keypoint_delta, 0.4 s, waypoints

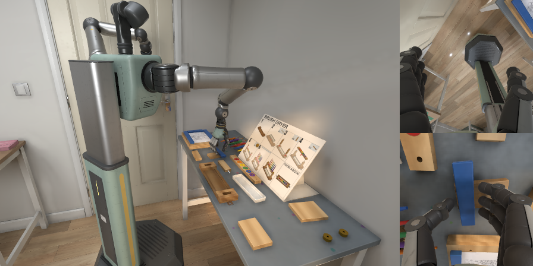R 128 535 1113, 0 100 0, -92 0 -40, 37, tips 0 -28 145, 23 27 147, 0 27 147, -23 27 147. L -348 181 1410, 0 100 0, 80 0 -60, 126, tips 0 76 145, 23 -74 147, 0 -74 147, -23 -74 147. Base. Camera 575, 1 36 93, 100 -1 0

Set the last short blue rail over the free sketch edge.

R499506502496501498505501501t500501500i500500500m500499500r500499500 L500500500500499500500500500 B500500500
